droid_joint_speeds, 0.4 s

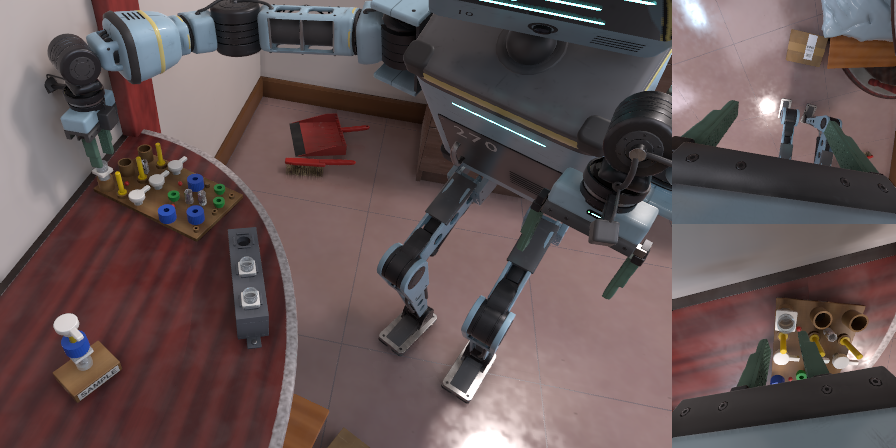R joints 113 65 -70 54 81 -91 48, 554 -637 107, -1 0 -100, -87 -49 1, 36. L joints 151 53 -83 131 116 -99 81, 380 206 297, 0 0 -100, 0 -100 0, 110. Torso joints 209. Base. Camera 961 229 805, -59 -40 -70, -63 77 9

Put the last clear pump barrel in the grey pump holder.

[0.02, -0.05, 0.01, -0.18, -0.03, 0.01, -0.04, 0.67, 0.00, 0.00, 0.00, 0.00, 0.00, 0.00, 0.00, 0.00, 0.000, 0.000, 0.000, 0.000]
